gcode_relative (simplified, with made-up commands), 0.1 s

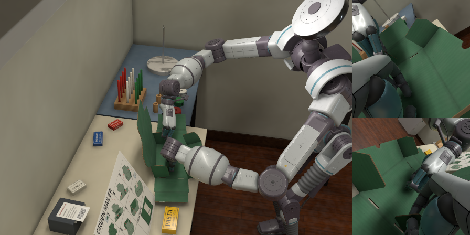R 737 -84 852, 25 1 -97, 5 100 2, 0, tips 26 46 133, 28 65 134, 9 56 78. L 727 64 803, 4 -8 -100, 10 99 -8, 8, tips 23 -38 134, 26 -79 136, 9 -54 93. Base. Camera 1010 1578 2243, -16 -79 -60, -99 17 3

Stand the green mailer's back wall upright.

T1 G91 G1 X-0.4 Y0.5 Z-1.5
T2 G91 G1 X0.0 Y0.0 Z0.0 A0.0 B0.0 C0.0 S13.8
